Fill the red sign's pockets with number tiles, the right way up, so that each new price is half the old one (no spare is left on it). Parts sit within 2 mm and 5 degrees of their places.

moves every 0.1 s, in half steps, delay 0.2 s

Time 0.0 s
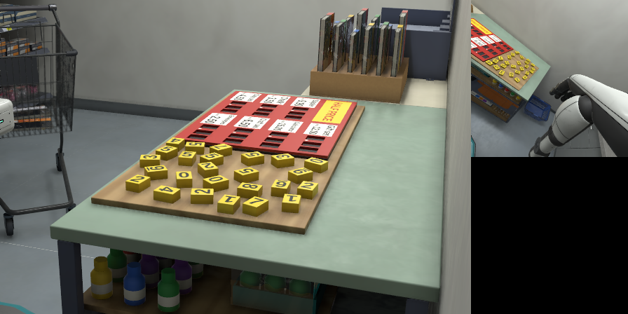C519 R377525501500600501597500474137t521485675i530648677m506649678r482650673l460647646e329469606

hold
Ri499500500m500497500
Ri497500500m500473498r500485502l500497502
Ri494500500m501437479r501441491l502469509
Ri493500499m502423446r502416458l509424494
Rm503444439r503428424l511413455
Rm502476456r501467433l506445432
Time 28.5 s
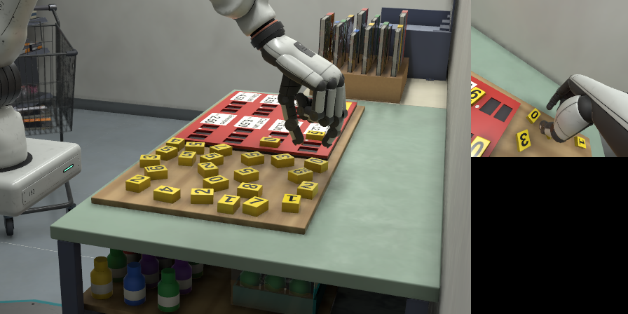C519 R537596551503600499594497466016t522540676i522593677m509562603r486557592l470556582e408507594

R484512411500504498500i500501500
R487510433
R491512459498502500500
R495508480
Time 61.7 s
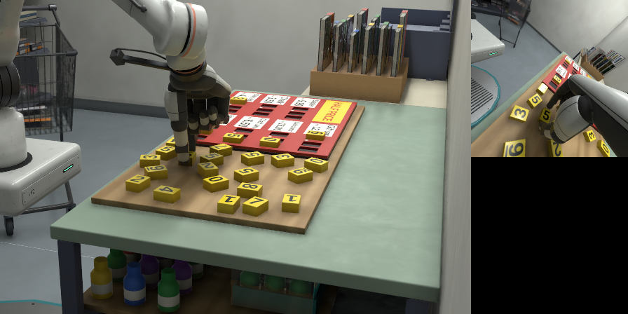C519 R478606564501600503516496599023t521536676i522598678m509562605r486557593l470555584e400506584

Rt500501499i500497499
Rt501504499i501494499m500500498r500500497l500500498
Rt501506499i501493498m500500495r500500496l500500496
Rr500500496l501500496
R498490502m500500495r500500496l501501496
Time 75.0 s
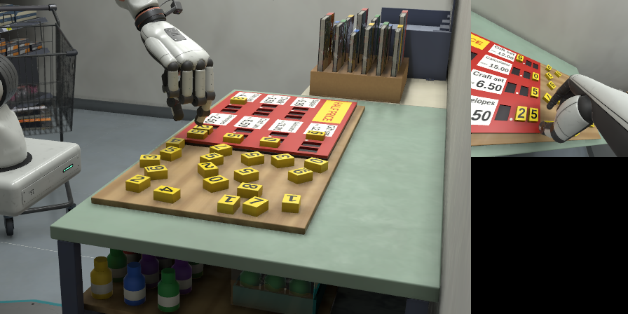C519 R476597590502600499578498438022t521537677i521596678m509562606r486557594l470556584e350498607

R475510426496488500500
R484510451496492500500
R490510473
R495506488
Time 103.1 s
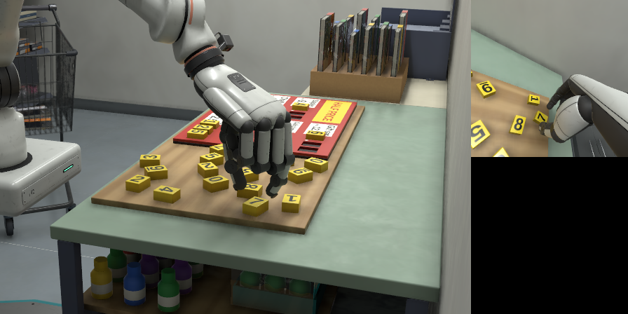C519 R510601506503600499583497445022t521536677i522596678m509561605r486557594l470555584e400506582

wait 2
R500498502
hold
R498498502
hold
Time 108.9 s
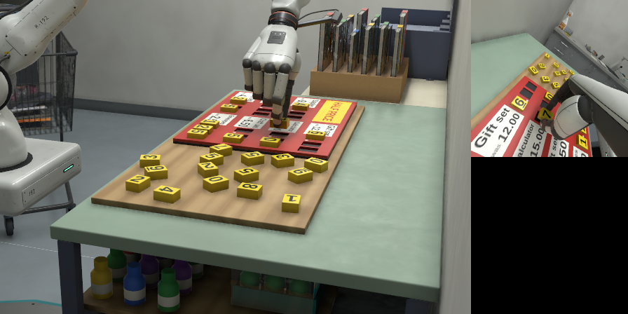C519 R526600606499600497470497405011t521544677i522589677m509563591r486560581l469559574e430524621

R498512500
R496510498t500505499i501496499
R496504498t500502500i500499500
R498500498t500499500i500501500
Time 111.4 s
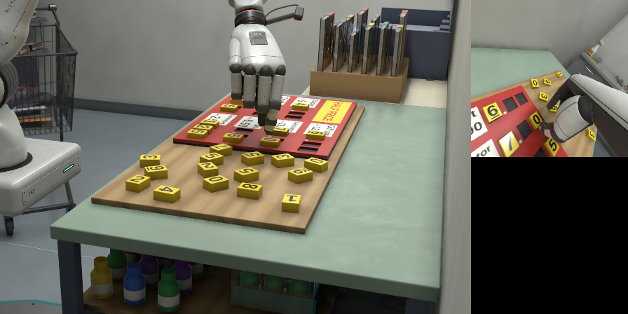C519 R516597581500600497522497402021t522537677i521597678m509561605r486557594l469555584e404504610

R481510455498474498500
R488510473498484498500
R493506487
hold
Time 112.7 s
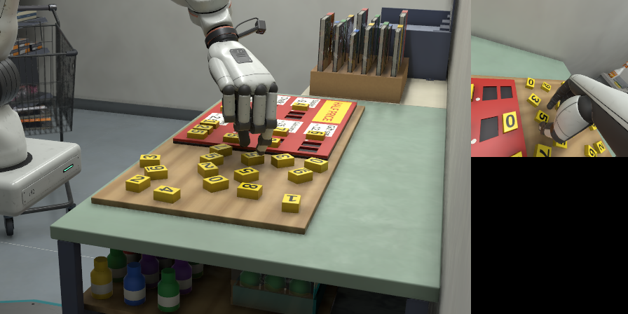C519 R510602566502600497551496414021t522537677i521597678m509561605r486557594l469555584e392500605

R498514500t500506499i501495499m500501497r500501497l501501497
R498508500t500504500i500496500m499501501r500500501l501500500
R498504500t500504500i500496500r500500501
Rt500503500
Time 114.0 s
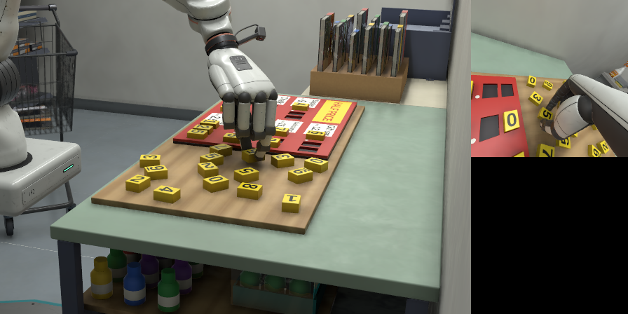C519 R510605565502600497551496414010t522545676i522590678m509561601r486557590l470556581e393500605

R507470521500476500500m500500496r500501496l500501497
R511478537500454500500m500500496r500501496l500501497
R514482553500438500500
R518486561502436500500m500501497r499501497l500501498
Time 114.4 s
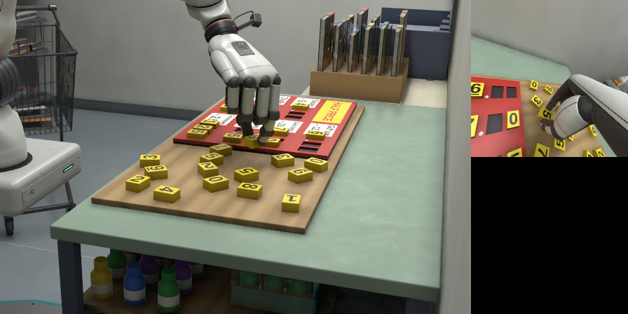C519 R511598569502600497562496421010t522545676i522590678m509562596r486557585l470557577e390499605

R521488564502438498500
R523490566502444498500
R521490566502450498500m500501499r500502499
R521494568502456498500
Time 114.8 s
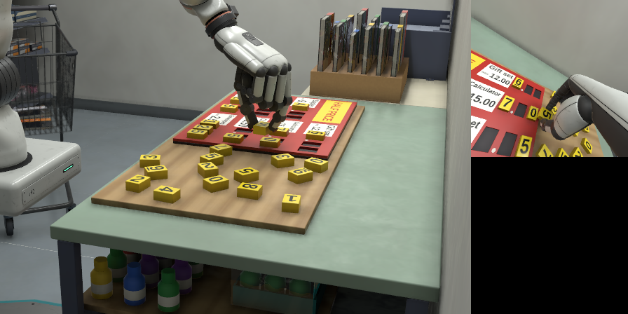C519 R516596582502600497591497458011t522545676i522590678m509563592r486558582l469558574e385498605

R521496568502458498500
R523500570504458498500
R523500568504458498500
R521502568504458500500
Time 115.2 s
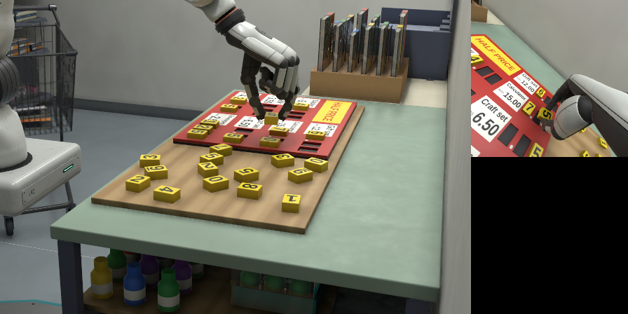C519 R521595597503600498599497490011t522545676i522590678m509564591r486560582l469558574e387498606

R521502568504454500500
R523504568502450498500
R521504568502446498500
R521506568504438500500
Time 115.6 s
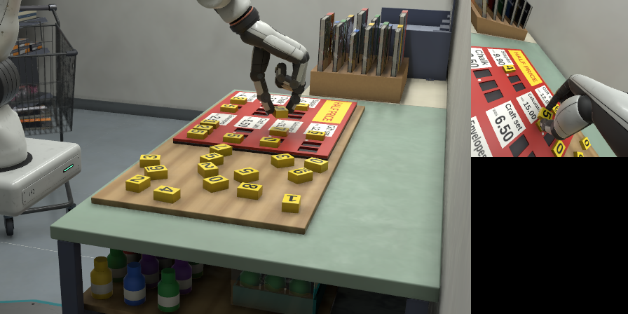C519 R526596611503600499597497523011t522545676i522590678m509564591r486560582l469558574e394500606

R521506568504432500500
R523506568504424500500
R521506566504422500500
R518508557504428500500
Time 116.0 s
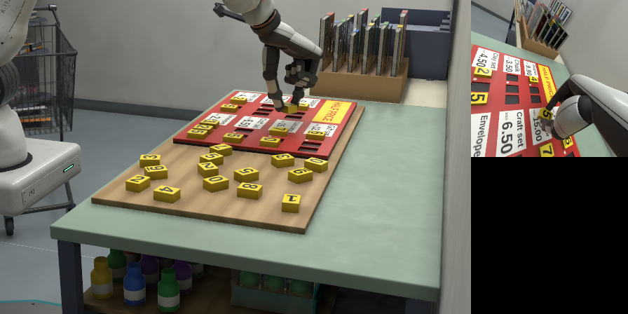C519 R531597626503600500576498565011t522545676i522590678m509564591r486560582l469558574e406505606

R514510549504440500500
R509510535504458502500
R505508518504476502500
R499504508502490500500
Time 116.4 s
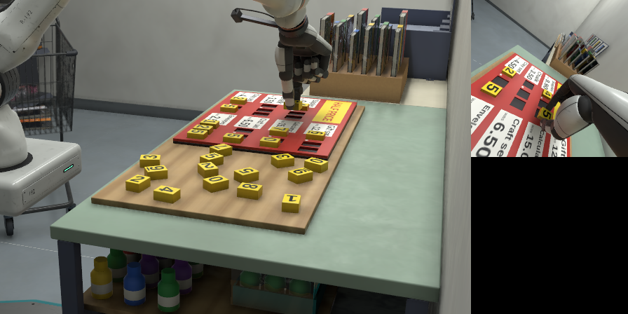C519 R536599638502600502536497593011t522545676i522590678m509564591r486560582l469558574e424516606

hold
hold
hold
R498504498502502500500
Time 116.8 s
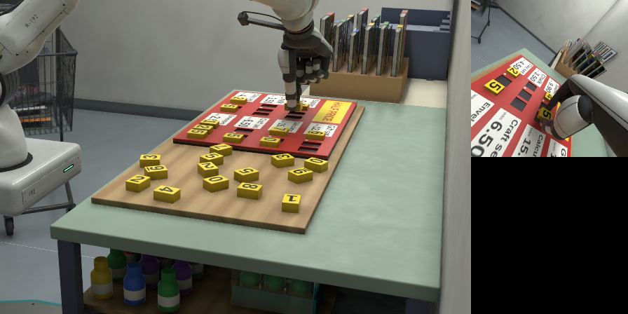C519 R536600640501600503529497596011t522545676i522590678m509564591r486560582l469558574e428520607

R500510498
R500514498500502500500
R498514500
R496512500
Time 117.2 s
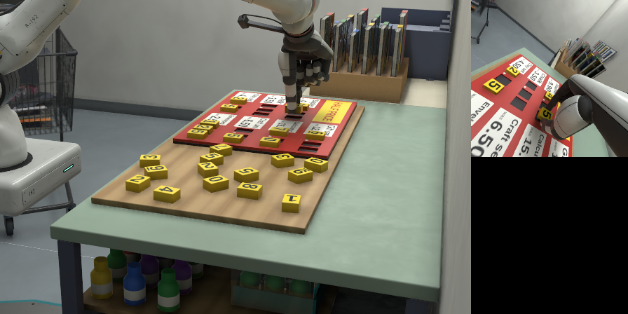C519 R536602640501600504530496595011t522545676i522590678m509564591r486560582l469558574e428521607

R498508498t501505499i500496499
R498504498t500502500i500499500
R498502500t500499500i500501500
Rt500499500i500501500
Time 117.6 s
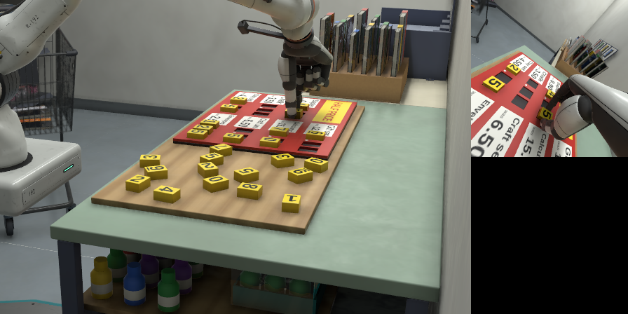C519 R536604640501600503530496595011t522545676i522590678m509564591r486560582l469558574e429521607

Rt500498500i500502500
Rt500497500i500502500
Rt500496500i500503500
Rt500496500m500500503r500498503l500498503
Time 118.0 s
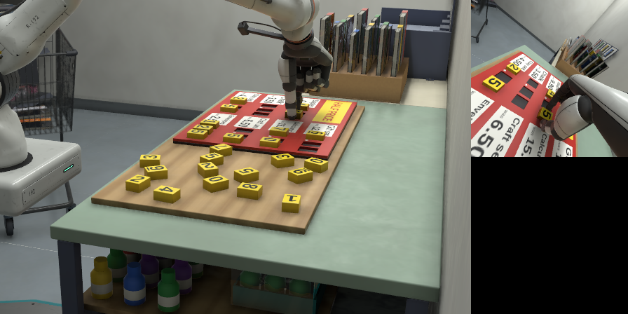C519 R536605640501600503530496595014t522543677i522592678m509564591r486560582l469558574e429521607

Rt500497500m500496506r500498506l501497504
R496496498t500497500i499502500m500497507r500499505l501498508
R496492498t500493500i499506500m500500504r500499503
R498484498m500500503r500500503l500500505
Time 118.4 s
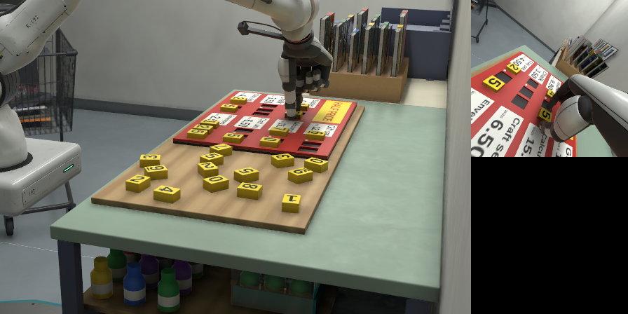C519 R536605640501600503530496595019t521538677i522595678m509561596r486558586l470556578e429521607

R498476498m500499505r500500503
R496472496m500499505r500500503l500500502
R487470485500504500500r500500503
R476472470500508500500m500501502r500500503
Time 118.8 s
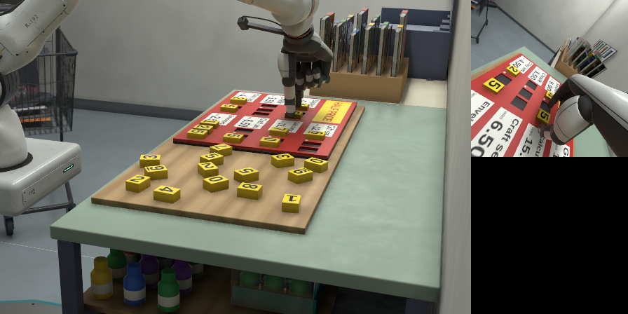C519 R536601640501600503530496595027t521532677i521601678m509560601r486558590l469556584e428521607

R458476443500514500500m499501502r500500503
R444482420500520500500
R433486407500524500500m500501502
R429490405500526502500m500501501
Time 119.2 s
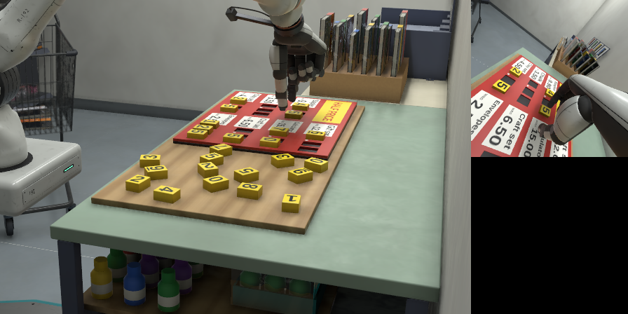C519 R530596631502600503538496592028t521532677i521601678m509561604r486558593l469556584e421515605

R425494402500526502500
R427496402500526502500
R427498400500526502500
R427500400498524502500
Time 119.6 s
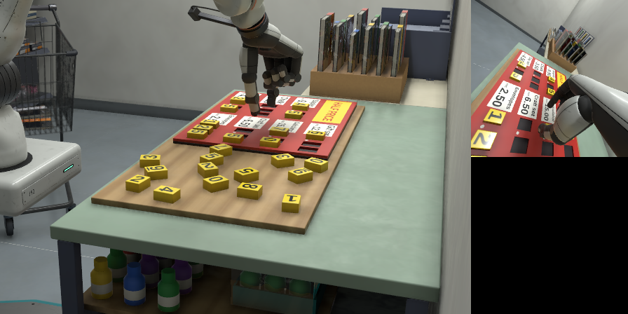C519 R517595613503600504553495585029t521532677i521601678m509561605r486558594l469556584e404504600

R427502400498524502500
R429502403498526504500
R427504400498526504500
R427506402498526502500
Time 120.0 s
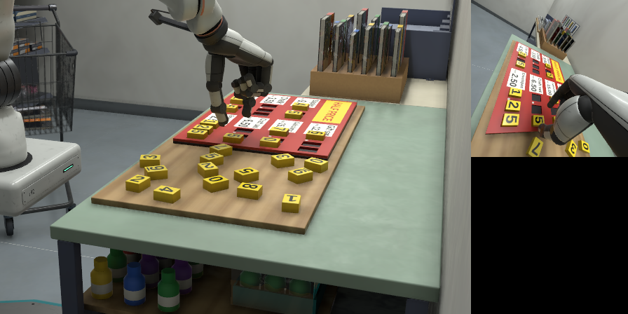C519 R499595589504600503570495571029t521532677i521601678m509562605r486558594l469556584e389499599

R427508400498526502500
R429508401498526504500
R429508401498524504500
R429510403498524504500
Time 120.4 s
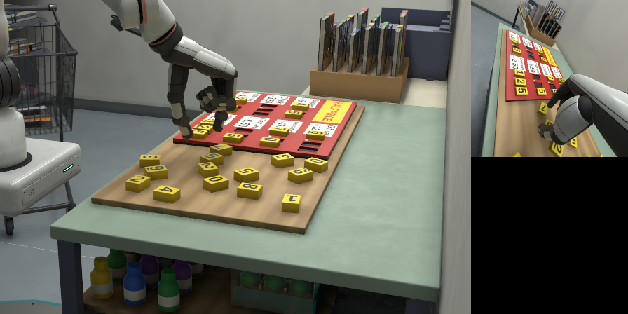C519 R484597568505600503583495555029t521532677i521601678m509562605r486558594l469556584e379497600

R438508413498522502500
R449510428498518502500
R465510451498512504500
R478510470498508504500
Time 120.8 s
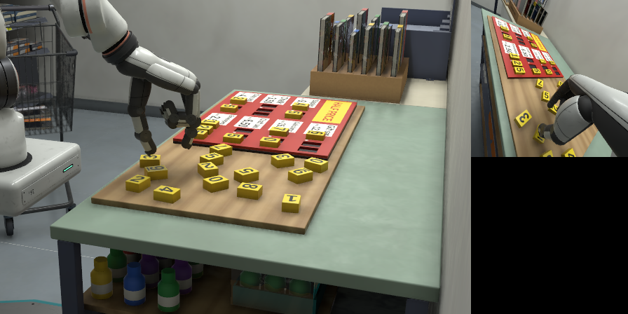C519 R471598550505600503591495541029t521532677i521601678m509562605r486558594l469556584e374497600

R491506487
R496502496
hold
hold
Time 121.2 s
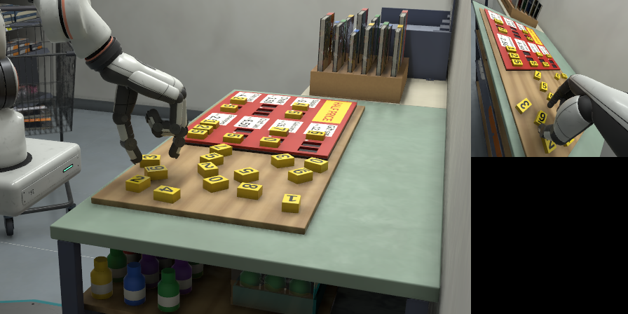C519 R465600543504600502594496535029t521532677i521601678m509562605r486558594l469556584e374497599

hold
hold
R502498502
R502500502
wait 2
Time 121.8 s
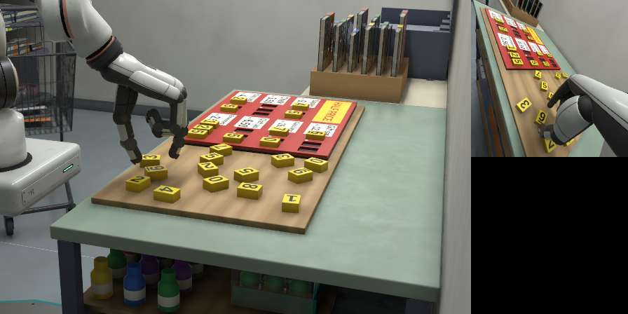C519 R466600543503600501593497535029t521532677i521601678m509562605r486558594l469556584e374497599

hold
R498506502
R498516502500502500500
R498522502
R498522500t500503500i500497500
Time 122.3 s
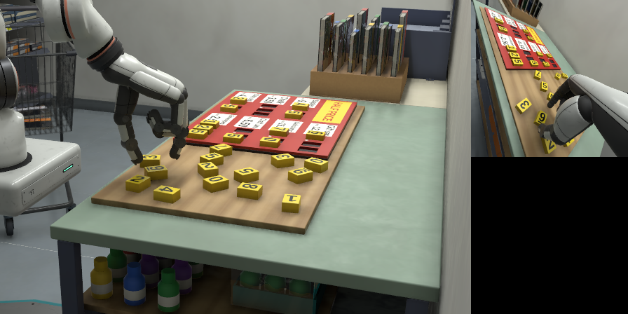C519 R466601543503600501593497535029t521532677i521601678m509562605r486558594l469556584e374497599

R500518500r500500499
R500512500t500505499i500494499m500500496r500500496l501500497
R498508500t500503500i500495500m500500501r500499500l501500500
R498504500t500504500i500495500m500500501
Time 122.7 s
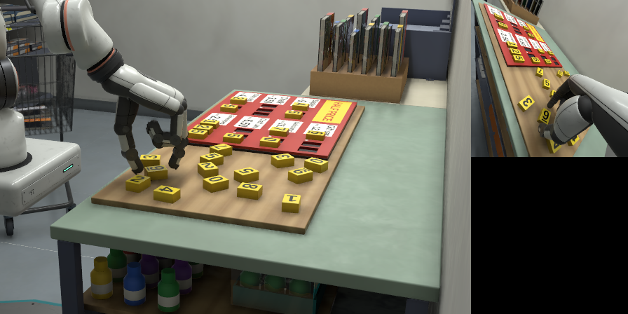C519 R466606543503600502594497535026t521534677i521600678m509562605r486558594l469556584e375497598

Ri500496500
Rt500503500i500495500l500500501
Rt500501500i500498500
Rt500504499i500495499m500501498r500501498l500500498
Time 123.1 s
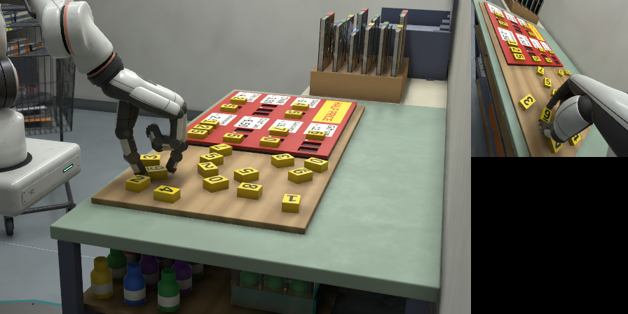C519 R465607543503600501594497535019t522538677i522594678m509561605r486557594l470556584e376497597

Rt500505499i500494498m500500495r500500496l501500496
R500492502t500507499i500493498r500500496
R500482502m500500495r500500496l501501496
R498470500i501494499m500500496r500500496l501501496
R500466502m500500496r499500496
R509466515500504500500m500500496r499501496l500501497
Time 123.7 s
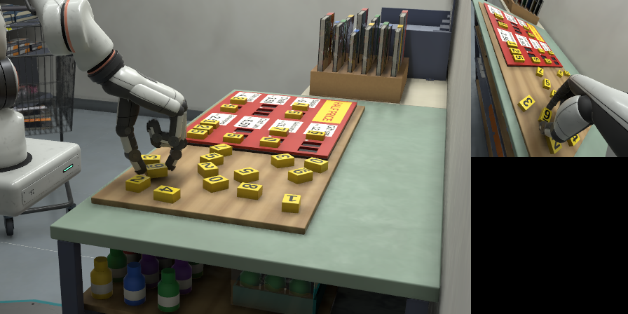C519 R466605543503600501594497535019t521538677i521593678m509562600r486557589l470556580e375497598

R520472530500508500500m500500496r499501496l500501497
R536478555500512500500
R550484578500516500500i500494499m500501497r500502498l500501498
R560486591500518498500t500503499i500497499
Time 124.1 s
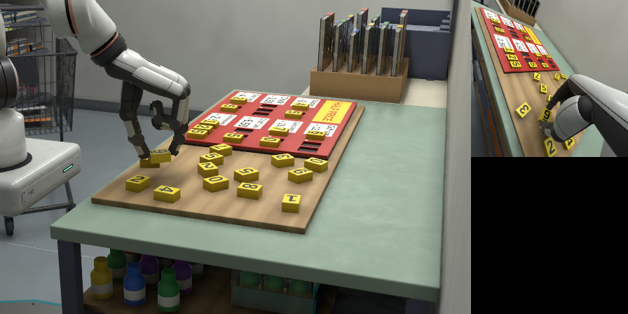C519 R468599546503600501595497532017t521539677i522592678m509562595r486557584l470558576e372497602

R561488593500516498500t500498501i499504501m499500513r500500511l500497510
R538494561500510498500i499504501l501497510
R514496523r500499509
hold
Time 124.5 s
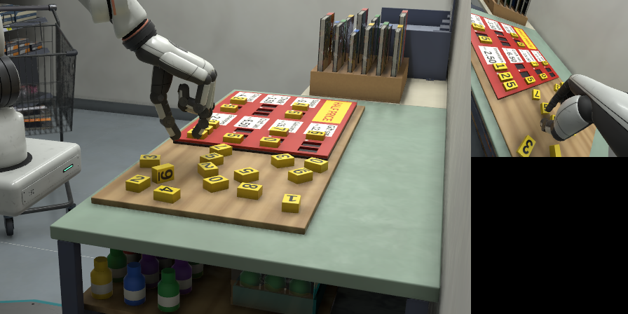C519 R478596562503600501598497521008t522545675i522586677m509563592r486559583l469558574e368496607

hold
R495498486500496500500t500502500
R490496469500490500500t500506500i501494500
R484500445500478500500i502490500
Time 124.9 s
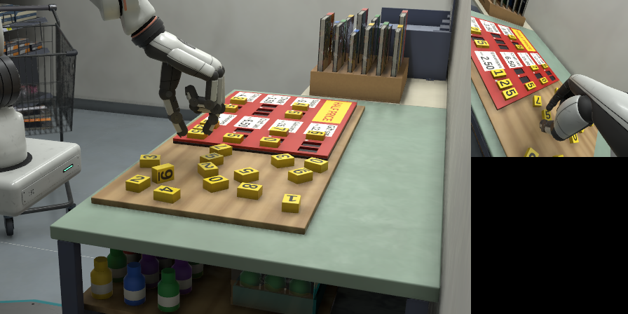C519 R482595567503600500598497518014t521542677i522591678m509562605r486557593l470555584e367496608

R479506424500470500500t500505500i502493500
R477510408500462500500t500504500i501495500
R475512406500458502500t500504500i500498500
R476514414502458502500t500502499i499498499m500500499
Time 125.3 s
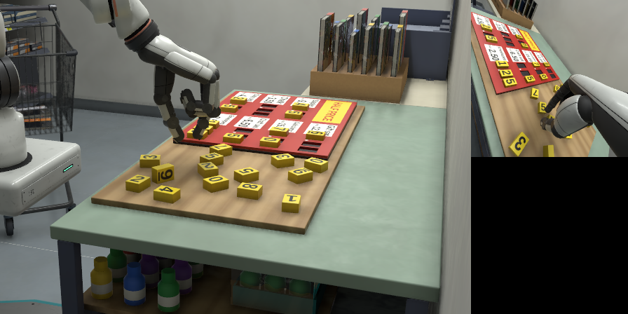C519 R479595559503600500595497530005t522547677i523584678m509562606r486557593l470555584e373497603

R479514428502464502500t500505498i500494498m500500496r500500497l500501497
R486510451500474502500t499501500i499499500m501500500r500500501l500500501
R492506473500484502500t500504500i500497500m500500499r500500499l500500499
R497502490t500504499i500498499m500500495r500500496l500501497
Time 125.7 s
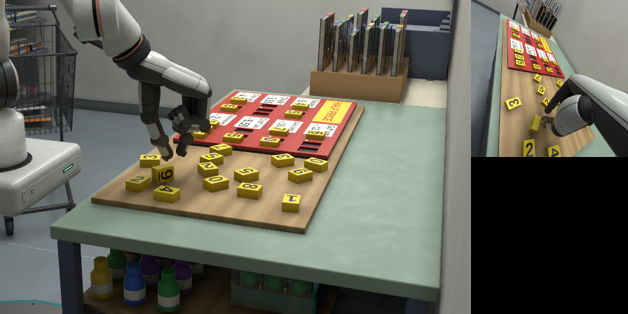C519 R474598538504600502581496559000t522552676i523580677m508562604r486557593l470556584e385500587

R498500498t500499501i500502501m500500501r500500501l500500501
hold
R498500502m500500503r500500503l500500502
Rt500499500m500500502r500500501l501500501
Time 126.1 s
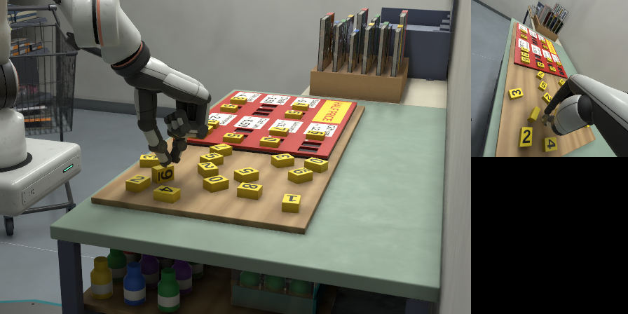C519 R473599534503600503576496565000t522556675i523577677m509562601r486557590l469556581e388502583

hold
R498504502498504500500
R498514502498514500500
R500520502500516500500
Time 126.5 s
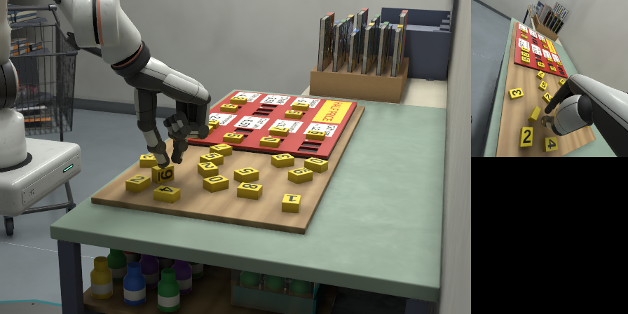C519 R473599534503600503577496564000t521552677i523581679m509562606r486557594l470556585e387502583

R500520502
R500516502
R498512502
R496506502
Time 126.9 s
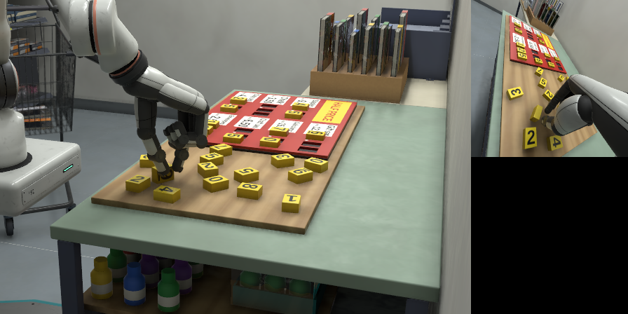C519 R473604535502600502581497558000t521552677i523581679m509562606r486557594l470556585e387502584

R494500504
R493494508
R493492510
R491492511
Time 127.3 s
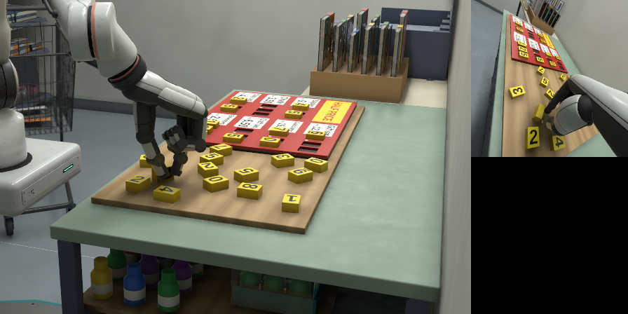C519 R472605535503600502581497558000t521552677i523581679m509562606r486557594l470556585e387502584

R489492511
R491490509
R491492509
R491494511
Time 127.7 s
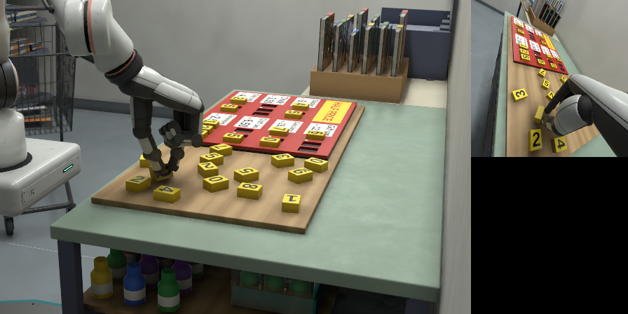C519 R471604537503600502581497558000t521552677i523581679m509562606r486557594l470556585e385501586

R489492511
R491488509
R491486509
R491490509
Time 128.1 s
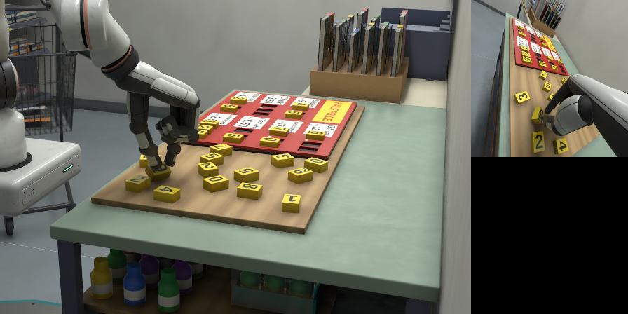C519 R469602539503600502581497558000t521552677i523581679m509562606r486557594l470556585e383500588

R496494506
hold
hold
hold
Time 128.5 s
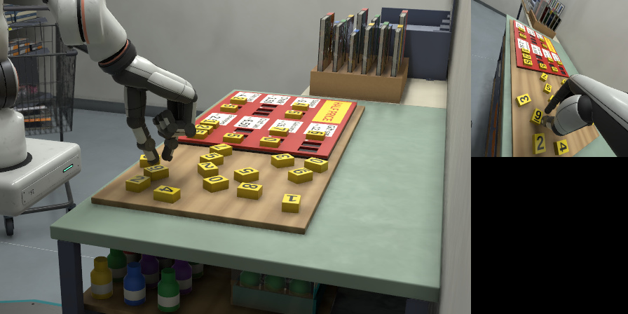C519 R468600541503600502581497558000t521552677i523581679m509562606r486557594l470556585e381499590

R496498502500498500500t500495500i499505500
R494496506500496500500t500489500i498511499
R491496509500494500500t500484500i498515499
R489498511500492500500t500486500i499515500
